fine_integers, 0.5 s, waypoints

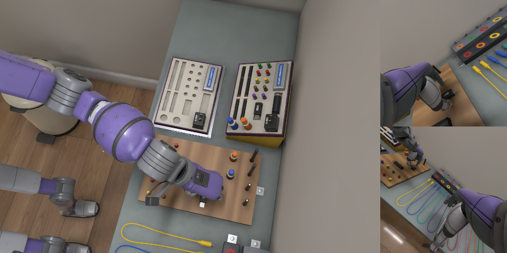R 362 -192 129, -10 0 -99, 99 0 -10, 96, tips 15 -12 123, 21 106 124, 4 106 125, -13 107 122. L 583 51 31, 0 1 -100, -99 14 0, 25, tips 15 -19 124, 15 -75 126, 6 -43 74, -10 -40 66. Base. Camera 572 -119 914, -4 37 -93, 100 7 -2
36164,-19208,12947,-21697,-21709,1136,9600,1493,-1203,12306,2112,10565,12424,395,10633,12532,-1255,10669,12163,58349,5060,3116,-20540,23749,125,2516,1520,-1872,12425,1499,-7460,12572,606,-4317,7418,-992,-4036,6609,0,0,0

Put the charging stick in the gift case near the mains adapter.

36135,-19204,12972,-21697,-21709,1135,9600,1492,-1200,12307,2112,10562,12425,393,10631,12533,-1256,10666,12164,58234,5026,2038,-20552,23760,-10,680,1526,-3138,12426,1600,-5970,12577,602,-4327,7440,-991,-4047,6560,2,-1,0
